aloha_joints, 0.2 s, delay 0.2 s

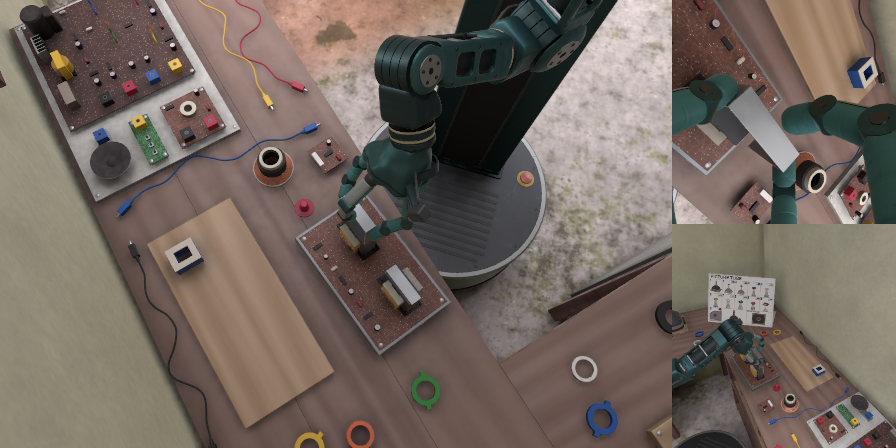R joints 42 -7 126 36 -103 57, 393 -183 165, 52 -38 -77, -22 -92 32, 47, tips 0 -43 152, 7 4 142, -39 23 152. Torso joints 714. Base. Camera 652 -122 933, -30 -10 -95, -31 95 0
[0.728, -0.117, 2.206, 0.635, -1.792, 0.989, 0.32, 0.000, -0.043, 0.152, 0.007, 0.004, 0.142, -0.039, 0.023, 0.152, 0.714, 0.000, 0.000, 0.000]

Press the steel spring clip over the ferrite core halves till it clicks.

[0.721, -0.132, 2.203, 0.629, -1.775, 0.987, 0.22, 0.000, -0.014, 0.142, 0.007, 0.004, 0.142, -0.001, 0.005, 0.136, 0.714, 0.000, 0.000, 0.000]
